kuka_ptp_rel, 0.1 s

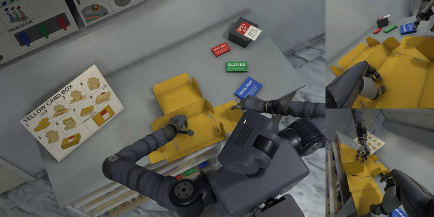R joints -13 67 -33 115 -28 5 74, 385 -223 913, 30 34 -89, 65 61 45, 47, tips 15 4 124, 15 89 125, 6 43 75, -10 40 67, -22 39 60. L joints 66 37 -112 100 30 -25 68, 450 41 868, -15 -22 -96, -81 58 -1, 6, tips 15 -32 124, 16 -62 125, 7 -44 75, -10 -40 66, -22 -39 60. Torso joints 830. Base. Camera -132 301 2530, 40 -11 -91, -45 -89 -9

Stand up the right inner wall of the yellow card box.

R: PTP_REL {A1 -1.55, A2 -1.26, A3 2.09, A4 -0.85, A5 -0.57, A6 1.78, A7 -0.80}
R: GRIP(46.5)
L: PTP_REL {A1 0.04, A2 -0.02, A3 -0.07, A4 -0.12, A5 0.11, A6 0.14, A7 -0.06}
L: GRIP(17.9)
